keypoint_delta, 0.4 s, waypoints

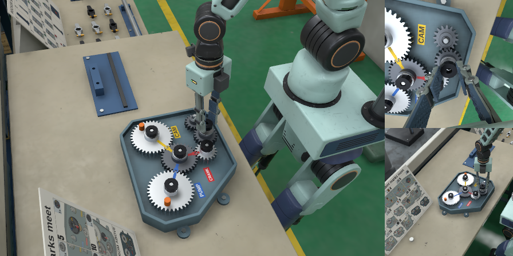R 88 722 654, 7 99 -7, 71 0 70, 31. Base. Camera 828, 5 75 65, 100 -7 0

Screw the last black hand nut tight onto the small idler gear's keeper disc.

R501509499508500510490499492 B500500500
